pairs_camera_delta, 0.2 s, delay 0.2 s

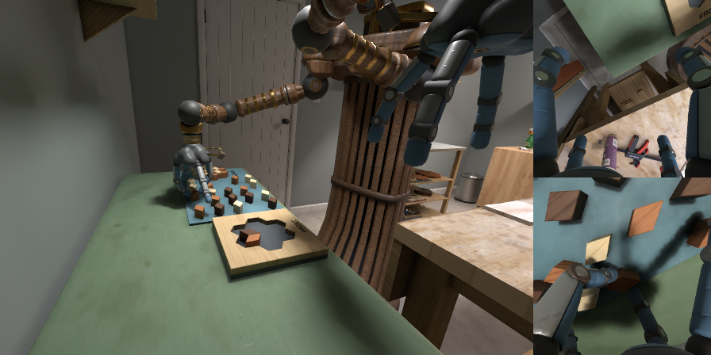R -270 49 911, -4 95 30, -83 13 -54, 26, tips 0 -23 179, 145 0 158, 0 23 179, -142 0 162. L 245 -44 316, -4 95 30, -59 -26 76, 195, tips 0 110 179, 110 0 179, 0 -110 179, -110 0 179. Base. Camera 377, 4 -95 -30

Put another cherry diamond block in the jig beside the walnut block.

R: position x=+2 y=-27 z=-9 grip=-15 thumb thumb_x=+0 thumb_y=+1 thumb_z=-1 index index_x=-8 index_y=+0 index_z=+6 middle middle_x=+0 middle_y=-3 middle_z=-2 ring ring_x=+1 ring_y=+0 ring_z=+0 | L: position x=+0 y=+0 z=+0
